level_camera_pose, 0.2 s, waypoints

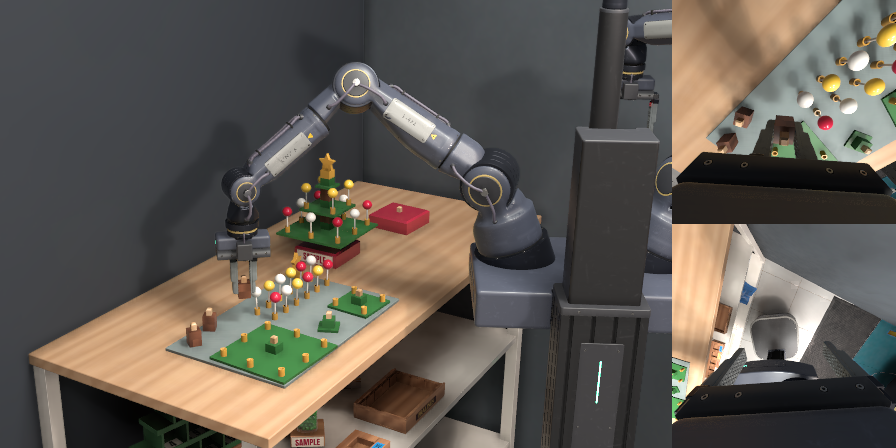R 662 602 2229, 0 100 0, 100 0 -8, 110. L -195 870 1935, 0 100 0, 98 1 19, 25. Base. Camera 962, 0 35 94, 100 0 0
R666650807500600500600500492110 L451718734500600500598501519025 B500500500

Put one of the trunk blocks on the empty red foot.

L459710741500600500598500521000
